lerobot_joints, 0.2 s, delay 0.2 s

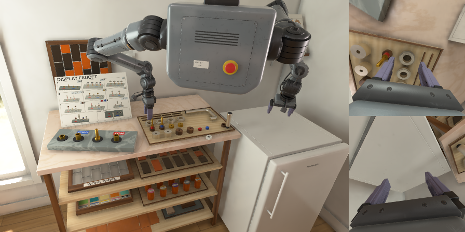R joints 107 -7 146 127 44 -41 162, 390 -359 189, 47 0 -88, 0 100 0, 94. L joints 41 68 -76 106 -63 -24 64, 335 372 79, -1 0 -100, 83 56 -1, 65. Torso joints 612. Base. Camera -861 -42 766, 86 18 -48, 23 -97 4
{"right_j1.pos": 107.1, "right_j2.pos": -7.2, "right_j3.pos": 146.1, "right_j4.pos": 127.4, "right_j5.pos": 44.1, "right_j6.pos": -40.7, "right_j7.pos": 162.0, "right_grip.pos": 100, "left_j1.pos": 40.5, "left_j2.pos": 67.7, "left_j3.pos": -75.6, "left_j4.pos": 105.9, "left_j5.pos": -62.6, "left_j6.pos": -24.5, "left_j7.pos": 63.5, "left_grip.pos": 69, "t1.pos": 612.3, "forward.pos": 0.0, "left.pos": 0.0, "turn_left.pos": 0.0}

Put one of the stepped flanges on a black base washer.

{"right_j1.pos": 107.0, "right_j2.pos": -7.1, "right_j3.pos": 146.1, "right_j4.pos": 127.4, "right_j5.pos": 44.2, "right_j6.pos": -40.6, "right_j7.pos": 162.0, "right_grip.pos": 100, "left_j1.pos": 39.2, "left_j2.pos": 64.6, "left_j3.pos": -76.4, "left_j4.pos": 101.4, "left_j5.pos": -59.9, "left_j6.pos": -25.2, "left_j7.pos": 60.5, "left_grip.pos": 69, "t1.pos": 612.3, "forward.pos": -0.1, "left.pos": 0.1, "turn_left.pos": 0.0}
